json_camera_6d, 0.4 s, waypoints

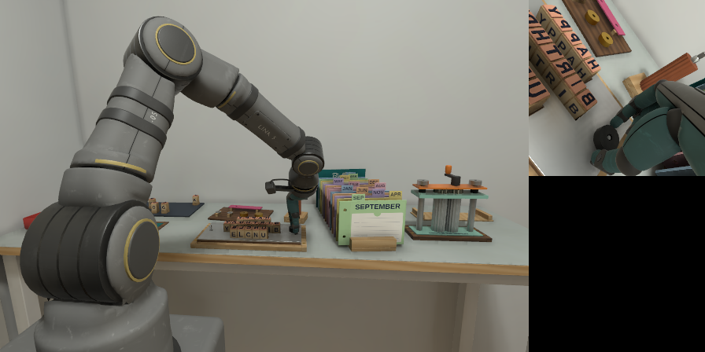R 74 126 715, 3 98 18, -5 -18 98, 19, tips 12 18 105, 13 61 105, 6 36 62. Base. Camera 292, -2 -98 -18
{"arm": {"position": [0.074, 0.126, 0.715], "rotation": [-0.998, 0.041, -0.046, -0.053, -0.182, 0.982], "gripper": 0.019, "thumb": [0.012, 0.018, 0.105], "index": [0.013, 0.061, 0.105], "middle": [0.006, 0.036, 0.062]}, "base": [0.000, 0.000, 0.000]}

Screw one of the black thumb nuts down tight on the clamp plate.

{"arm": {"position": [0.074, 0.129, 0.715], "rotation": [-0.994, 0.051, -0.099, -0.106, -0.180, 0.978], "gripper": 0.013, "thumb": [0.012, 0.022, 0.105], "index": [0.013, 0.057, 0.105], "middle": [0.006, 0.036, 0.062]}, "base": [0.000, 0.000, 0.000]}
